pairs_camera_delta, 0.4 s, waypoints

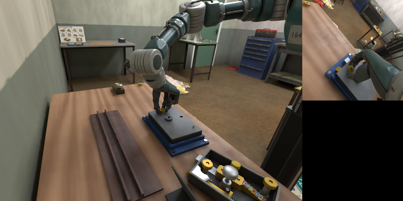R 42 32 615, -4 89 45, 71 -29 65, 21, tips 15 26 124, 23 63 125, 6 62 126, -10 40 66, -21 39 60. Base. Camera 361, 4 -89 -45

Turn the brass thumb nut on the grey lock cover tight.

position x=-1 y=+0 z=+0 rotation rx=-2.0 ry=+41.6 rz=+21.3 grip=-19 thumb thumb_x=+2 thumb_y=+19 thumb_z=-6 index index_x=-1 index_y=-7 index_z=-3 middle middle_x=+0 middle_y=-8 middle_z=-5 ring ring_x=+0 ring_y=+1 ring_z=-5 little little_x=+1 little_y=+1 little_z=-5 | base forward=+0 left=+0 turn_left=+0.0
